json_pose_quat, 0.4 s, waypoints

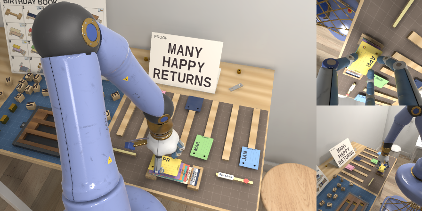R 368 3 65, 2 0 -100, 100 0 2, 48, tips 0 -38 147, 22 18 149, -22 18 149. Base. Camera -57 -171 896, 58 24 -78, 30 -95 -7
{"arm": {"position": [0.368, 0.003, 0.065], "rotation": [0.008, 0.707, 0.707, 0.009], "gripper": 0.048, "thumb": [0.000, -0.038, 0.147], "index": [0.022, 0.018, 0.149], "middle": [-0.022, 0.018, 0.149]}, "base": [0.000, 0.000, 0.000]}

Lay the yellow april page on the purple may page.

{"arm": {"position": [0.368, 0.003, 0.047], "gripper": 0.032, "thumb": [0.000, -0.022, 0.142], "index": [0.018, 0.009, 0.147], "middle": [-0.018, 0.009, 0.147]}}
